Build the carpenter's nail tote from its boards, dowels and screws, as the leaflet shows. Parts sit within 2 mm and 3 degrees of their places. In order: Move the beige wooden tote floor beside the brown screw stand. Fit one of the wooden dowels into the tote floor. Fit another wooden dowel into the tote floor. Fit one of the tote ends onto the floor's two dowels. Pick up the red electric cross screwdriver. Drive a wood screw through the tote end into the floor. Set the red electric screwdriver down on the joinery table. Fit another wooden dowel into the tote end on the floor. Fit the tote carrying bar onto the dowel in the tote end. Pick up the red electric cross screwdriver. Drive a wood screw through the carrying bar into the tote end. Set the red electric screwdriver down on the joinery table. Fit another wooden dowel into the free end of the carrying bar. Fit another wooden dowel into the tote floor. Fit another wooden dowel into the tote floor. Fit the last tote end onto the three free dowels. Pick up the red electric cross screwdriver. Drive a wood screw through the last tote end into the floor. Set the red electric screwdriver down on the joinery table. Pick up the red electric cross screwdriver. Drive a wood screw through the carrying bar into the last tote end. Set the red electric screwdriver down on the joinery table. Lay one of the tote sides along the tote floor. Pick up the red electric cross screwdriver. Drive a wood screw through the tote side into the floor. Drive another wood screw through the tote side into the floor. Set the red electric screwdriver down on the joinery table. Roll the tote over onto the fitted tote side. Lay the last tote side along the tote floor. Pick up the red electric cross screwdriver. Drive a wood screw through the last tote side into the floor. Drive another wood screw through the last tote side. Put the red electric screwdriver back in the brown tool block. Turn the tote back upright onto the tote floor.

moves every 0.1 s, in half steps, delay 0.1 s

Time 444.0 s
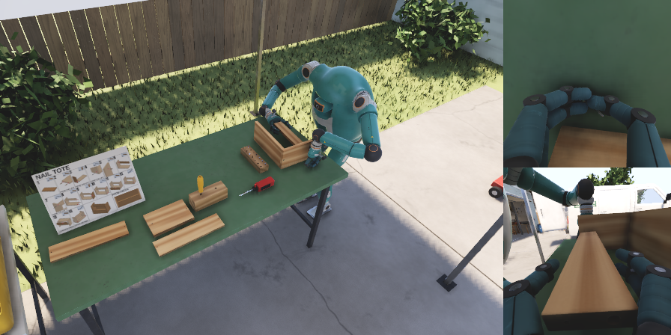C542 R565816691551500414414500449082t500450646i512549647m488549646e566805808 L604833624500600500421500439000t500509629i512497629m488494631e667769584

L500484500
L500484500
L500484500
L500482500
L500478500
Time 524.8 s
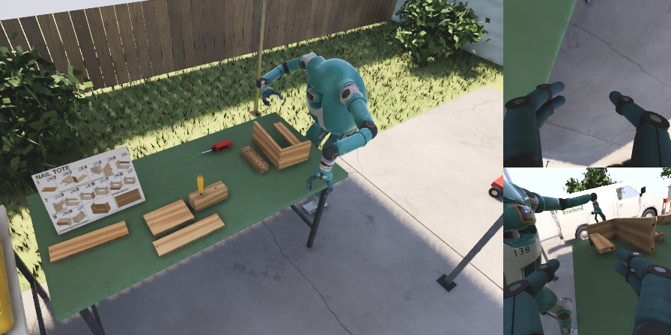C542 R552801746541501409410518460082t500450645i512549647m488549647e578793851 L602807543492598484587499451066t500542645i512459647m488459647e664750599

B513535525
B513534525
B513532524
B511529521
B509524518
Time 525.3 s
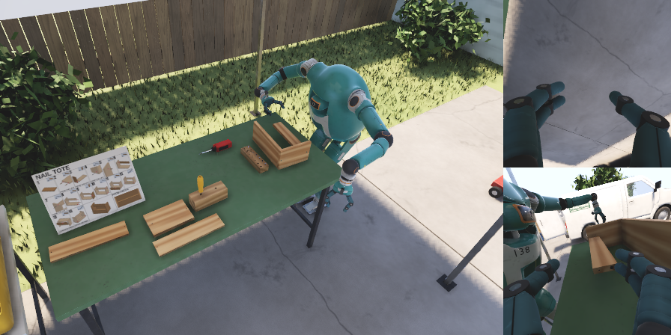C542 R554801717549501413414518452082t500450645i512549647m488549647e570793826 L623807520493598484592499460066t500542645i512459647m488459647e679750582

B507518514
B505512509
hold
hold
hold
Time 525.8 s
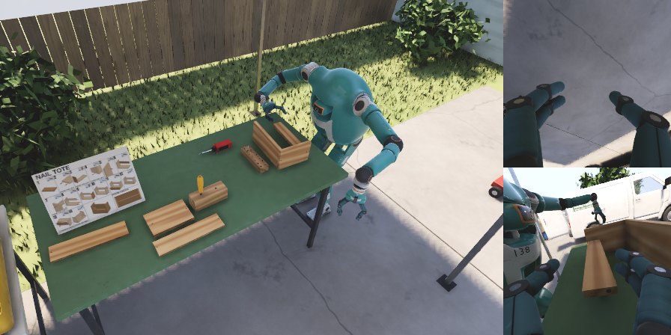C542 R556801706552501415416518449082t500450645i512549647m488549647e568793818 L631807511494598484593499463066t500542645i512459647m488459647e684750577

hold
hold
hold
hold
hold
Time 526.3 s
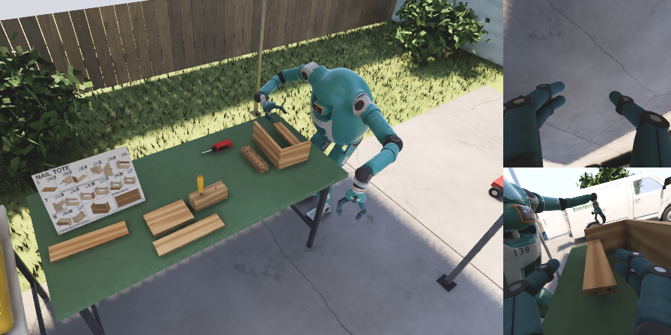C542 R556801707552501415416518449082t500450645i512549647m488549647e568793818 L631807512494598483593499463066t500542645i512459647m488459647e684750577

R491482490505498507500t500507500i500493500m500492500
R483460481510498514500t500511500i500488500m500488500
R472438471517496519500t500511500i500488500m500488500
R466424464520494524500t500507500i500488500m500488500
R460414459522494528500t500509500i500488500m500488500
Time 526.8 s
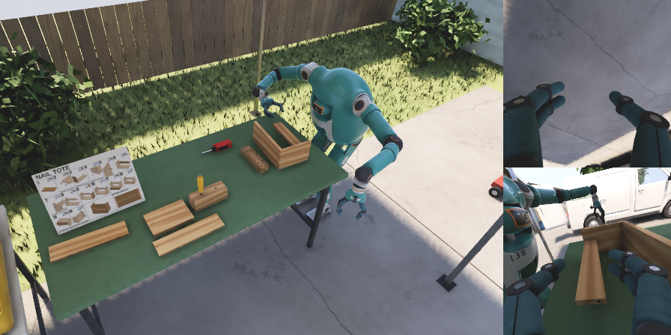C542 R550789701553518417415511448059t500461645i512537647m488537647e555782815 L631807512494598483593499463066t500542645i512459647m488459647e684750577

R461414457522494528500t500511500i500488500m500488500e416404459
R461422457522494528500t500512500i500488500m500488500
R461432457522494526500t500512500i500487500m500488500
R462446459522494526500t500512500i500489500m500489500
R466458462522494528500t500508500i500494500m500495500
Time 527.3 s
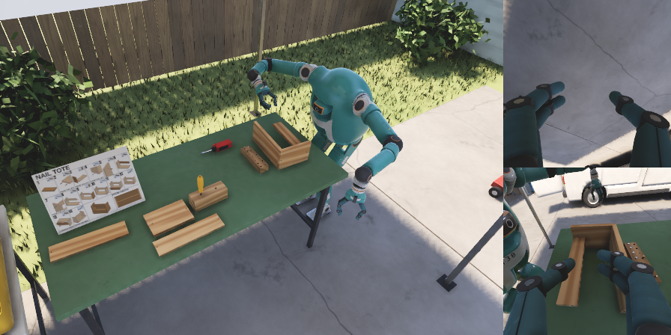C542 R540771690550547427417501444025t500477646i512519647m488519647e536761801 L631807512494598483593499463066t500542645i512459647m488459647e684750577

R466466460521494530500t500505500i500496500m500496500
R467472458521494530500t500503499i500497499m500497499
R467480458523494530500t500509496i500492497m500492497
R465488457523494530500t500503499i500497499m500498499
R465496457524494528500t500507498i500495499m500495499
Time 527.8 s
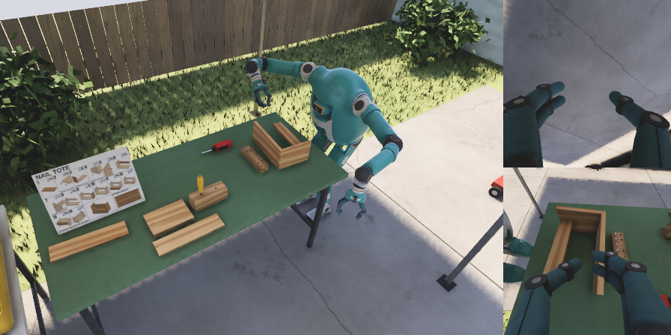C542 R531765679537573443422491438008t500487643i512511645m488512645e525752780 L631807512494598483593499463066t500542645i512459647m488459647e684750577

R465506457524494528500t500509497i500493498m500493498
R465518455521494530500t500497502i500504501m500503501
R465528455521492530500m500505502
R467536458523492530500i500507502
R466540460523494530500
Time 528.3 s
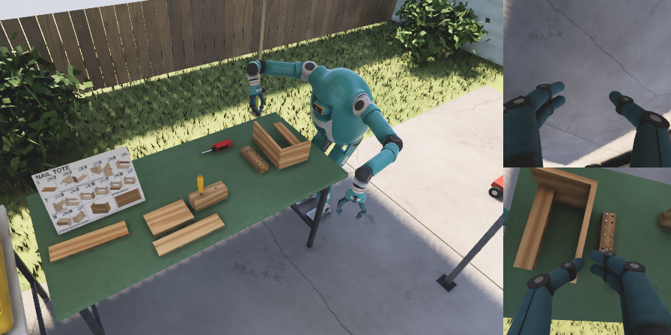C542 R521771668517591462430484430012t500485645i512514646m488514646e521747758 L631807512494598483593499463066t500542645i512459647m488459647e684750577

R468546462522494528500
R470554462520494526500
R468568460520496528500
R467582458522494528500e509510437
R467592458522494528500e511514435
